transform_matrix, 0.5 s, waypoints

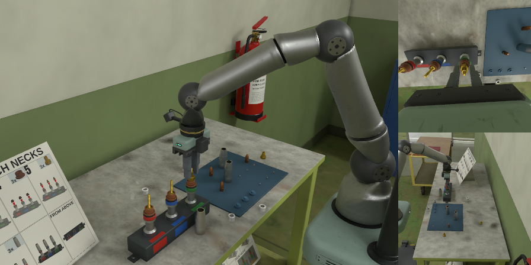R 440 307 973, 0 0 -100, 3 -100 0, 24. Base. Camera -137 1035 1525, 55 -72 -42, -79 -61 2
matrix: 1.000 0.031 0.001 0.440 0.031 -1.000 0.003 0.307 0.001 -0.003 -1.000 0.973; gripper: 0.024
base: 0.000 0.000 0.000

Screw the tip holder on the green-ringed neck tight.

matrix: 0.459 0.888 -0.002 0.440 0.888 -0.459 0.003 0.308 0.002 -0.003 -1.000 0.973
